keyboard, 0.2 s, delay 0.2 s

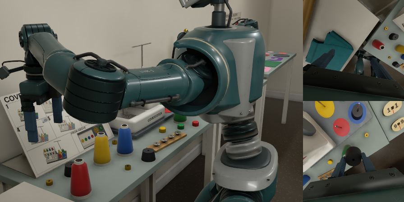R 157 409 1642, 0 100 1, 83 0 55, 47. L -249 302 770, 1 100 1, 21 -1 98, 110. Base. Camera 599, 0 30 96, 100 0 0

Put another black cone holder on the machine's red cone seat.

R> a32 f4 w19 e1 x6
